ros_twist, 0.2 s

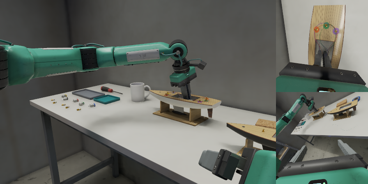R 608 -66 975, -2 90 -43, 89 -18 -42, 110. L 665 593 893, 21 13 -97, -75 -62 -24, 8. Camera 477 -300 1153, -2 97 -25, 100 1 -4

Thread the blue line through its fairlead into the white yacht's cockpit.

right_twist: {linear: {x: 0.000, y: 0.000, z: 0.000}, angular: {x: 0.00, y: 0.00, z: 0.00}}
right_gripper: {position: 0.110}
left_twist: {linear: {x: 0.001, y: 0.001, z: 0.009}, angular: {x: 0.00, y: 0.00, z: 0.00}}
left_gripper: {position: 0.009}
